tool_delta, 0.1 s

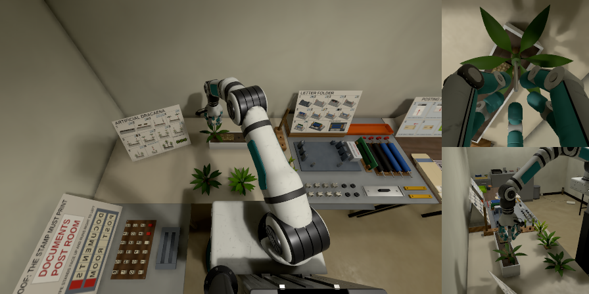R -41 799 699, 0 100 -1, 41 1 91, 28, tips 0 -22 146, 21 -7 146, 13 18 146, -13 18 146, -21 -7 146. Base. Head 0 57. Camera 1048, 0 84 54, 100 0 0

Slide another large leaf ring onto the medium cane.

R496484487500500498501t500500500i500500500m500500500r500500500l500499500 B500500500
